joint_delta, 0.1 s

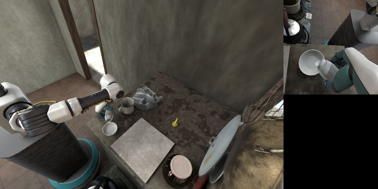R joints -12 129 79 -49 103 27, 344 -467 69, 20 -28 -94, -81 49 -31, 38, tips 15 19 124, 21 71 126, 4 73 126, -12 73 122, -28 68 109. Torso joints 370. Camera 142 -876 707, 53 44 -72, 67 -74 4

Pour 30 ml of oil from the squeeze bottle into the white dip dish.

R528476500505498494485t501515497i500492499m500495499r499497499l500500500
